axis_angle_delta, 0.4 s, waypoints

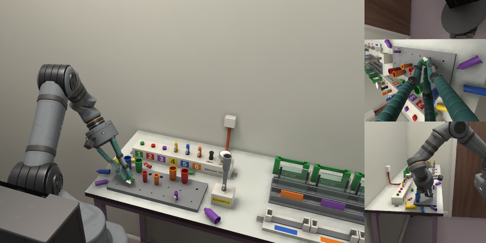R 449 77 873, -18 -62 -77, -74 60 -31, 15. Base. Camera -390 -394 1641, 82 27 -50, 32 -95 2

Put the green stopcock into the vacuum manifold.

position: 3.5 0.1 5.8; rotation: 0.96 0.17 0.20 23.9; gripper: 0.0
